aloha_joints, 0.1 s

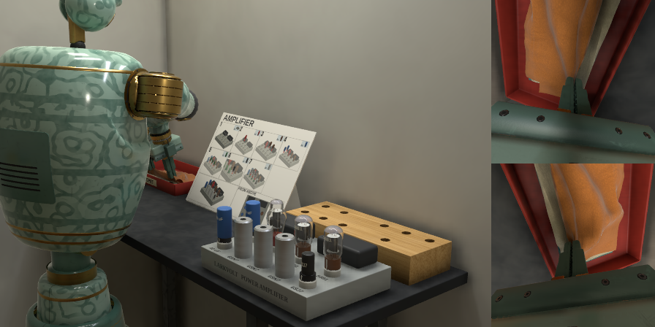R joints 86 -17 -104 38 100 -85 20, 582 69 49, 25 -10 -96, 88 -40 27, 2. L joints 92 27 -109 63 108 -62 -59, 643 196 49, 24 -12 -96, -88 39 -27, 2. Torso joints 316. Base. Camera -1266 -1149 624, 86 44 -24, 45 -89 0
[1.601, 0.463, -1.901, 1.098, 1.889, -1.078, -1.037, 0.02, 1.498, -0.297, -1.822, 0.662, 1.747, -1.491, 0.350, 0.01, 0.316, 0.000, 0.000, 0.000]

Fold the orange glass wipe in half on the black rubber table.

[1.597, 0.475, -1.907, 1.118, 1.885, -1.083, -1.025, 0.03, 1.489, -0.295, -1.821, 0.674, 1.749, -1.493, 0.360, 0.03, 0.316, 0.000, 0.000, 0.000]
